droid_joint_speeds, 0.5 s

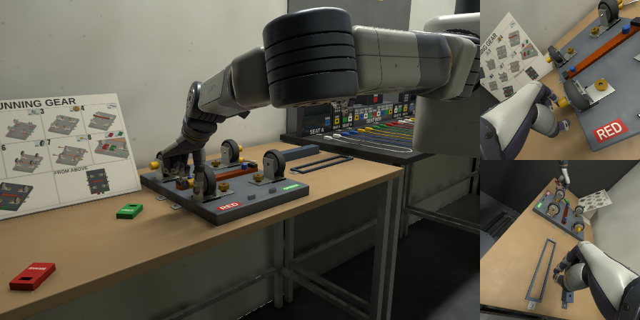R joints 126 88 -120 124 112 -61 -31, 404 -293 990, 0 0 -100, 46 89 0, 0, tips 14 37 124, 19 49 125, 6 44 69, -10 41 61, -22 40 55. L joints 101 76 -113 110 73 -43 25, 540 350 899, 0 0 -100, -96 29 0, 18, tips 15 -24 124, 14 -70 125, 6 -43 73, -10 -40 66, -21 -39 60. Torso joints 651. Base. Camera 3 945 1164, 54 -80 -25, -83 -55 -2

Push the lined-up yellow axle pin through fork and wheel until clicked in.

[0.00, 0.00, 0.00, 0.00, 0.00, 0.00, 0.00, 1.00, 0.000, 0.000, 0.000, 0.000, 0.000, 0.000, 0.000, 0.000, 0.000, 0.000, 0.000, 0.000, 0.000, 0.000, 0.000, 0.00, 0.00, 0.00, 0.02, -0.02, -0.01, 0.03, 0.85, 0.000, -0.002, 0.000, 0.002, 0.001, 0.000, 0.000, 0.000, 0.000, 0.000, 0.000, 0.000, 0.000, 0.000, 0.000, 0.000, 0.000, 0.000, 0.000]
